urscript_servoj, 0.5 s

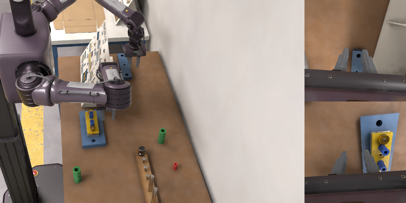R joints 98 21 -115 116 -67 -3 92, 361 -53 126, 0 0 -100, -100 -1 0, 36. L joints 105 42 -125 86 -66 13 43, 537 282 153, 0 0 -100, -100 0 0, 29. Torso joints 854. Base. Camera 224 -1217 1401, 20 68 -70, 98 -20 8
servoj([1.7036, 0.3660, -2.0061, 2.0167, -1.1688, -0.0586, 1.6080]) # right
rq_move(171) # right
servoj([1.8361, 0.7362, -2.1791, 1.4990, -1.1538, 0.2223, 0.7497]) # left
rq_move(189) # left
set_torso([0.854])
set_base([0.000, 0.000, 0.0000])

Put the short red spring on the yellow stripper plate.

servoj([1.7330, 0.5513, -2.1217, 1.7210, -1.0901, 0.0641, 1.1337]) # right
servoj([1.8358, 0.7384, -2.1802, 1.5000, -1.1530, 0.2217, 0.7485]) # left
set_torso([0.853])
set_base([0.000, 0.000, -0.0001])
